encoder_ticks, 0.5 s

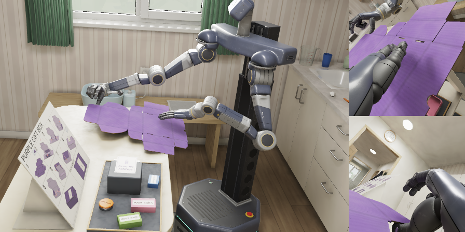R joints 28 63 -10 5 117 -84 -113, 681 -272 927, 58 72 -38, 25 29 93, 60, tips 15 9 124, 24 84 125, 6 84 125, -10 40 66, -21 39 60. L joints 62 30 -92 117 50 -64 -20, 363 7 842, 11 -22 -97, -43 87 -25, 30, tips 55 -104 74, 27 -143 97, 5 -153 102, -18 -145 98, -40 -123 85. Torso joints 517. Base. Camera 1411 1448 1747, -52 -74 -43, -83 55 7
2367,2765,1937,2100,3381,1088,758,60,15,9,124,24,84,125,6,84,125,-10,40,66,-21,39,60,2755,2392,1002,3376,2620,1320,1820,30,55,-104,74,27,-143,97,5,-153,102,-18,-145,98,-40,-123,85,517,0,0,2048

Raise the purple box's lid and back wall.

2368,2765,1937,2100,3381,1088,758,60,15,9,124,24,85,125,6,85,125,-10,41,66,-21,40,59,2766,2290,906,3321,2419,1435,1915,30,55,-104,74,27,-144,97,5,-153,102,-18,-145,98,-40,-123,85,517,0,0,2048
